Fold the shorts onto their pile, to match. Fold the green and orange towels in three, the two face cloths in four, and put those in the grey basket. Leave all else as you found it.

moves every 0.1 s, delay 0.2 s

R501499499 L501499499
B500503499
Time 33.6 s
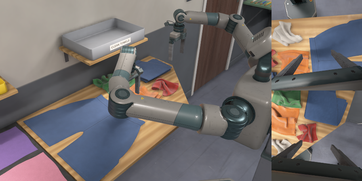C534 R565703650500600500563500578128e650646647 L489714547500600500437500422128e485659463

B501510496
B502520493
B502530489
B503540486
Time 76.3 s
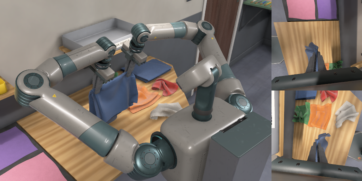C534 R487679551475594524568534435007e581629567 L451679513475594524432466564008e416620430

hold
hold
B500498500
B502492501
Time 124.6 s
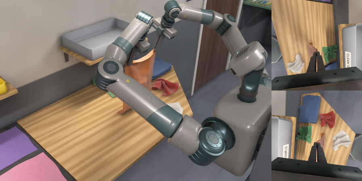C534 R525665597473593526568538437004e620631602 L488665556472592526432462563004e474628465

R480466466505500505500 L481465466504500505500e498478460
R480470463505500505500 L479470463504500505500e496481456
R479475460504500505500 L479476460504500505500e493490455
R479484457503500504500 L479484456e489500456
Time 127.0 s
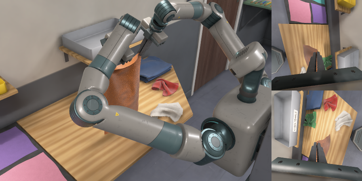C534 R504646545464587534563550441004e592609575 L467646505463586534437450559004e464626412

R502499500
hold
hold
hold
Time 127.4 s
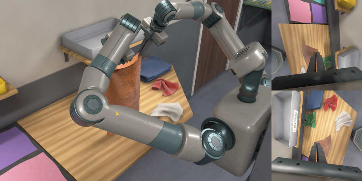C534 R504646546464587534563550441004e592609575 L468646505463586534437450559004e464626412

hold
hold
hold
hold
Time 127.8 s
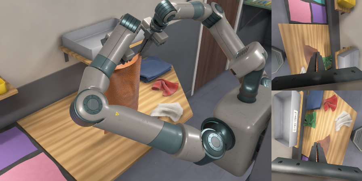C534 R504646546464587534563550441004e592609575 L468646505463586534437450559004e464626412

hold
hold
hold
hold
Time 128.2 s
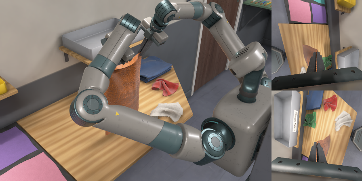C534 R504646546464587534563550441004e592609575 L468646505463586534437450559004e464626412

hold
hold
hold
hold
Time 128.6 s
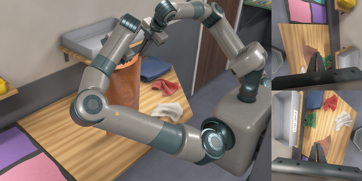C534 R504646546464587534563550441004e592609575 L468646505463586534437450559004e464626412

hold
hold
hold
hold
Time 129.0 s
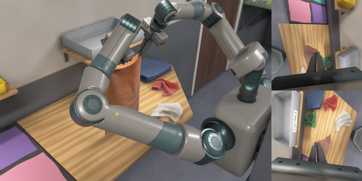C534 R504646546464587534563550441004e592609575 L468646505463586534437450559004e464626412

hold
hold
hold
hold
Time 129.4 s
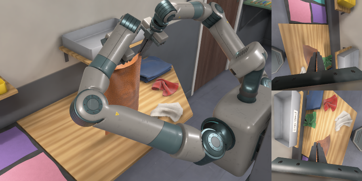C534 R504646546464587534563550441004e592609575 L468646505463586534437450559004e464626412

hold
hold
hold
hold
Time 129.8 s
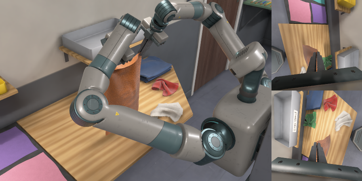C534 R504646546464587534563550441004e592609575 L468646505463586534437450559004e464626412

hold
R507499495500500500500 L507499494500500500500e502498495
R513500488499500499500 L513500487500500499500e505493487
R522501479499500498500 L521500478499500498500e509489478
R528501472498500498500e505491495 L527501470498500497500e508491476
R532503468497500497500e512483491 L531502467497500497500e507495478
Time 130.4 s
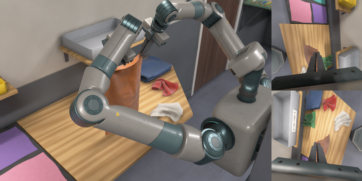C534 R506646544465587534564549440004e592608575 L470646503464587534436450559004e464625411

R534503467497500497500e514480489 L532504466497500497500e505498481
R534504468496500496500e512483490 L533505467496500496500
R535505468496500496500 L534506468496500496500
R535507469496500495500 L535507468496500495500
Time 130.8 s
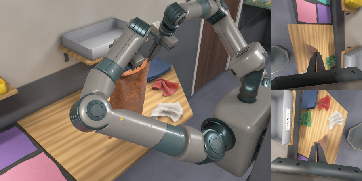C534 R516647532467589531565545439004e596603572 L479648491466589532435454560004e467622402

R535509470496500495500 L535509470496500495500
R530514475496500495500 L530513475495500495500
R522518482495500495500 L522518483495500495500
R505521498 L505521498496500496500
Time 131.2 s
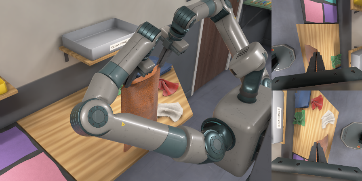C534 R527650522472592527567539437004e598600569 L490650480471591528433460562004e468622397

R488522514 L487521513e492511507
R474518525 L474518524e490512512
R469515529499500499500 L469514529e490511515
R469514529 L469514529500500499500e490512517
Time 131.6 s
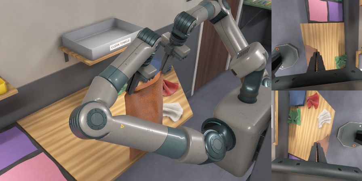C534 R528657521475594524569534436004e596602571 L490657480474594524431465564004e467624396

R471516528499500499500 L470515527499500499500
R473521526499500499500 L472521525499500498500
R475527524498500498500 L474526524498500498500
R476530523498500498500 L476530523498500498500
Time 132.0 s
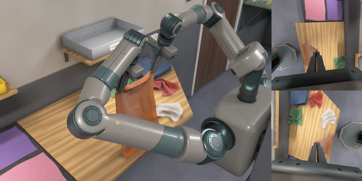C534 R517663531477595523569532435004e592609575 L480663490476594522431467564004e464628402

R476531522497500498500 L476531523498500498500
R477531522497500498500e487525508 L477531522498500498500
R477532522497500497500e487524507 L477531521498500498500
R478532521498500497500e487524506 L477531521498500498500
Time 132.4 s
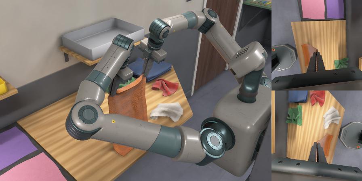C534 R508673539479596520570528434004e588617579 L471673498479596520430471565004e461634407

R478532521498500498500 L477531521498500498500
R477532521498500498500 L477531522498500498500
R478532522498500498500 L477532521498500497500e494515520
R477532522498500498500 L477532521498500497500e495514521
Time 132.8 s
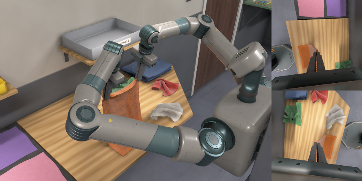C534 R500684547483597517571524434004e584625582 L463684506482597517429475566004e458640413

R478532521498500498500 L477531521498500498500
R478532521498500498500 L477531521498500498500
R478531521498500498500 L478530521498500498500
R481527518498500498500 L481526518
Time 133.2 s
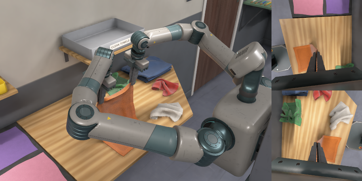C534 R492696555486598514571520433004e579634583 L454695513485598514428479567004e456644419

R486521514 L485520514499500499500
R492511508 L492511508
R498504503
hold
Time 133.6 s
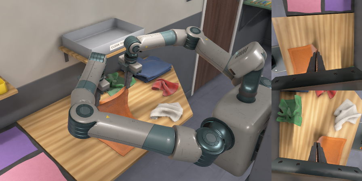C534 R486705561488599512572517433004e574642582 L448705520487598512428482567004e455649426

L502499500
hold
R501499501499500499500
hold
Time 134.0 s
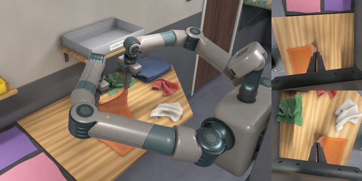C534 R485705561487598513572518433004e574643582 L447705520487598513428482567004e455650427

R502499500
hold
hold
hold
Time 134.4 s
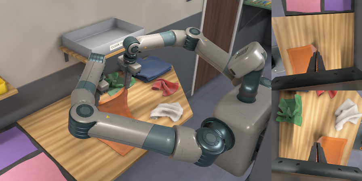C534 R485706561488599512572517433004e574643582 L447705520487598513428482567004e455650427

hold
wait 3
R498503503 L498503504499500499500
R493508508499500499500 L493508508
R488516514498500498500 L487515513498500498500
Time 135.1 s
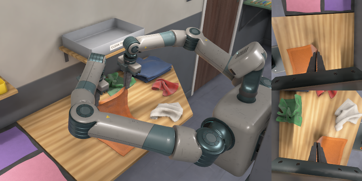C534 R485706561488599512572517433004e574643582 L447705520487598513428482567004e455650427

R484523518498500498500 L483522517498500498500
R484529518498500498500 L483527517497500498500e500514526
R487532515498500498500 L486532515497500498500e500516525
R491535510497500497500 L491534510497500497500e500517520
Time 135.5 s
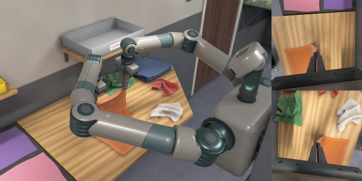C534 R482710565490599510572514432004e571647581 L443710524489599511428485567004e455653432

R495537506497500497500 L495538506497500497500e500518516
R499539503497500497500 L498538502497500497500
R502539499497500497500 L501539500497500497500
R508537495498500497500 L507537495498500497500
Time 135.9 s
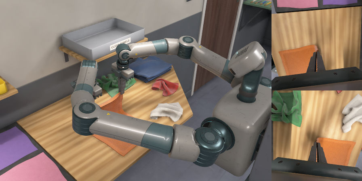C534 R477722570493600507572510432004e566655580 L439721528492599507427490568004e455658439

R513535490498500498500 L513535491
R518533486498500498500 L517532486499500498500
R520531484498500498500 L520530484498500498500
R521530483498500498500 L522530483498500497500
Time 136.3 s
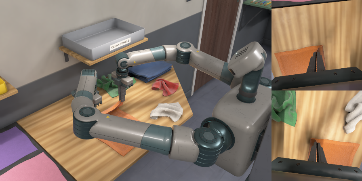C534 R479735568497600504573505432004e565663580 L440735527495600504427494568004e455665439

R521529483497500498500 L522529483497500497500
R520524484497500498500 L519525484e499510493
R517519486498500498500e502511503 L516519486498500498500
R513512490499500498500 L512512490e499506496
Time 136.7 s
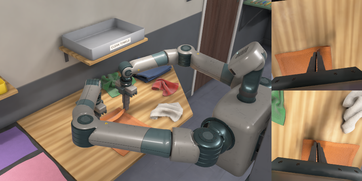C534 R485746563498600502573503432004e568668583 L447746521498600502427497568004e454670435

R509507493 L510507493499500498500e499507498
R506504496499500499500e499503499 Le500507501
Re499505499 L504502498
hold
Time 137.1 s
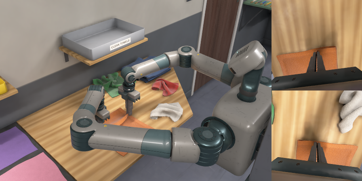C534 R489751559500600501573500432004e569670585 L451751517499600501427499568004e453672432

hold
L501498499
hold
hold
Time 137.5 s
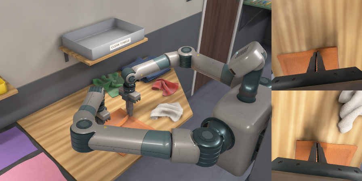C534 R490752558501600500573499431004e569671585 L451752517500600501427500568004e453673432

hold
R504499498500500500512 L504499498500500501512
R507499496500500500532 L506499496500500501532
R510498493 L509498493
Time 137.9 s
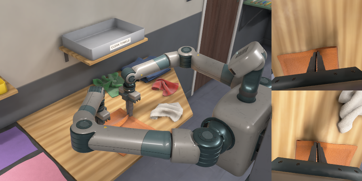C534 R490752558501600500573500431004e569671585 L451752517500600501427500568004e453673432

R511497491500500500504 L510496492500500500504
R509494492 L510494493
R507493494 L508492495
R505493497
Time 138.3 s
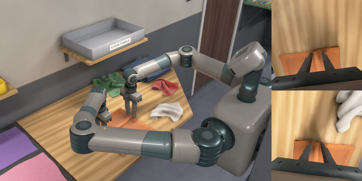C534 R492752556501600500573500431040e570670586 L453752515499600501427499568040e453672430

L503496498
R502498500
hold
hold
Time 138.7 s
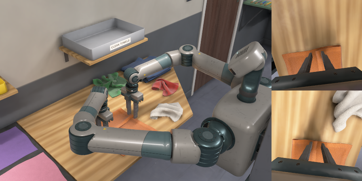C534 R494750555501600500573500431040e571669586 L455750513500600501427499568040e453672428

hold
R507494495500501501500 L507494495
R513488490501502501500 L513488489500499501500
R524482481501504502500 L524482480501499502500
R533480473502506502500 L532481473501499502500e500489475
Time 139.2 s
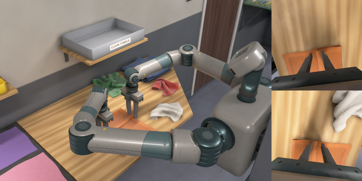C534 R494750554501600500573499431040e571669586 L455750513500600501427499568040e453672428

R539485468502506502500 L537485468501499502500e501489474
R542491466501505502500 L539492466
R543500465 L539500466500499501500
R542505465500501501500 L539506467
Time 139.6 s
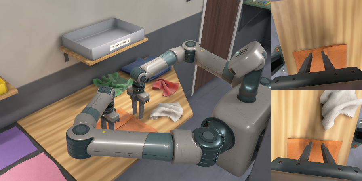C534 R503744546498600502569503427040e575663589 L464744505497600502426497567040e452668420

R542511465e500500500 L538511468500500500500
R539515468501500500500e498504500 L536515470501500500500
R528520477e496511499 L525520478
R516525488e496516499 L514524489500500500500
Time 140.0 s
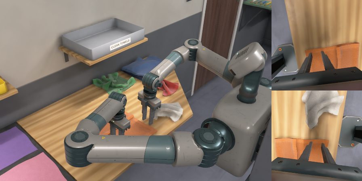C534 R516745534496600504567505426040e578662591 L476746493496600503426495567040e453669411

R506524496 L505523497
R502518500 L502518500
R501510500 L501509500
hold
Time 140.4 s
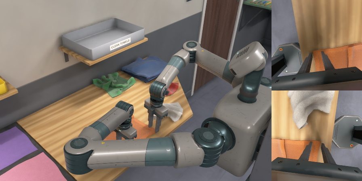C534 R523753528496600504567506426040e576666590 L482753487496600503426495567040e453673408

hold
hold
R500501501499500500493 L500502501500500500492
R499501502499500500486 L499502502500500500490
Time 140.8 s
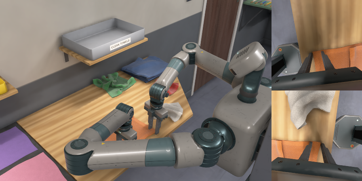C534 R523755528496600504567506426040e576668590 L482755487495600504426494567040e453674408

R497502503 L498503503500500500493
R497502504500500500492 L497502503499500499490
R497502505 L497502503
R497502505500500500494 L497503503499500499492
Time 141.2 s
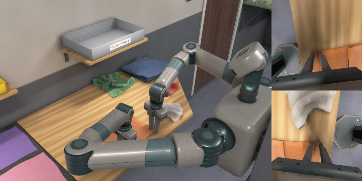C534 R523755528496600504567505426026e576668590 L482755488495600504426494567025e453674408

R497502505 L496503504
R497502505500500499494 L497503503500500500494
R497502505500500499494 L496503504500500500494
R497502505 L496503504
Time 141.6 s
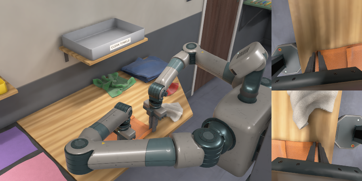C534 R521755530496600504567506426012e576668590 L481755489496600503426494567012e453674409

hold
L498503502
R500502502500500500490
hold
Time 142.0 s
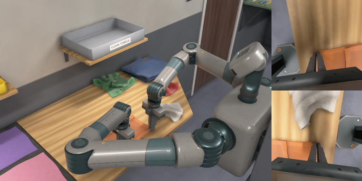C534 R520755531497600504567505426005e576668590 L480755490496600504426494567007e453674410

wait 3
R500496502500499500500 L499497501
R499489503500497500500 L499489502499501500500
R497478505500495500500 L496479504
R495468506499494499500 L495469506499502499490
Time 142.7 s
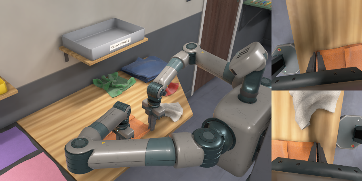C534 R520755531496600504567505426004e576668591 L479755490496600504426494567006e453674410

R493463508499494499500 L493464507
R490463510499495499500 L490463510
R486467513499497499500 L486467513499501499500e500482510
R482470516 L483470516
